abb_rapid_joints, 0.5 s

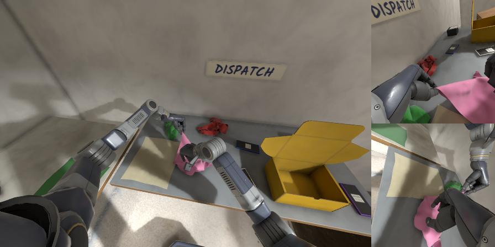R joints 2 33 -43 88 29 -74 -9, 475 71 94, 0 0 -100, 58 81 0, 17, tips 15 25 124, 15 69 126, 6 44 75, -10 40 66, -21 39 60. L joints 27 66 -65 42 100 -64 -44, 645 127 129, -14 -30 -94, -66 73 -14, 0, tips 14 -39 125, 16 -53 126, 7 -45 63, -10 -43 56, -22 -42 51. Torso joints 615. Base. Head 10 42. Camera 117 16 683, 73 13 -67, 17 -98 0
T_ROB_R: MoveAbsJ [2.4,32.8,-43.4,88.0,29.1,-74.4,-9.0], vmax, fine, tool0;
T_ROB_R: g_MoveTo 16.9;
T_ROB_R: Set_thumb [14.9,24.6,124.1];
T_ROB_R: Set_index [15.3,68.9,125.5];
T_ROB_R: Set_middle [6.4,44.1,74.7];
T_ROB_R: Set_ring [-9.7,40.1,65.9];
T_ROB_R: Set_little [-21.4,39.2,59.6];
T_ROB_L: MoveAbsJ [27.2,66.2,-65.0,41.9,99.8,-64.2,-44.4], vmax, fine, tool0;
T_ROB_L: g_MoveTo 0.0;
T_ROB_L: Set_thumb [13.8,-38.9,125.4];
T_ROB_L: Set_index [16.4,-52.7,125.9];
T_ROB_L: Set_middle [6.5,-45.0,62.6];
T_ROB_L: Set_ring [-10.4,-43.1,55.6];
T_ROB_L: Set_little [-21.9,-41.6,50.8];
Set_torso [615.4];
Set_base [0.0,0.0,0.0];
Set_head [10.0,42.1];

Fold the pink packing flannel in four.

T_ROB_R: MoveAbsJ [7.1,29.1,-41.1,91.5,22.6,-75.6,-3.8], vmax, fine, tool0;
T_ROB_R: g_MoveTo 18.9;
T_ROB_R: Set_thumb [15.0,22.8,124.1];
T_ROB_R: Set_index [15.2,69.2,125.5];
T_ROB_R: Set_middle [6.4,44.0,74.7];
T_ROB_R: Set_ring [-10.5,40.2,66.0];
T_ROB_R: Set_little [-20.8,39.2,59.9];
T_ROB_L: Set_thumb [15.6,-53.9,120.7];
T_ROB_L: Set_index [18.6,-38.4,120.5];
T_ROB_L: Set_middle [6.5,-45.0,62.5];
T_ROB_L: Set_ring [-10.6,-42.7,55.7];
T_ROB_L: Set_little [-21.5,-41.6,50.8];
